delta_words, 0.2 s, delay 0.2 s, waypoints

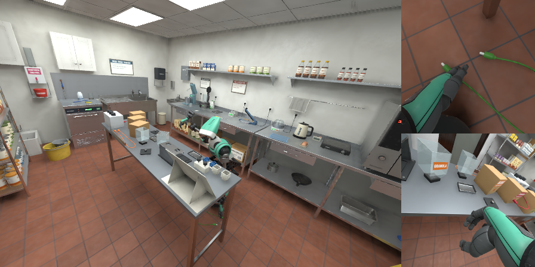R -165 685 1796, 3 99 -14, -97 0 -23, 31, tips 15 24 124, 24 70 125, 6 70 125, -10 40 66, -21 39 60. L 340 1613 1346, -63 74 23, -55 -63 54, 29, tips 56 -104 74, 27 -143 97, 4 -153 102, -17 -144 99, -40 -123 85. Base. Camera 1679, 4 38 92, 100 -9 0

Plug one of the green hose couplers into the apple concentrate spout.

R near 1 tipaway 0 close 1t500500500i500500500m500500500l500500500 L down 1 near 1 tipaway 0 close 1t500500500i500500500m497500500r502497497l500500500 B509512500
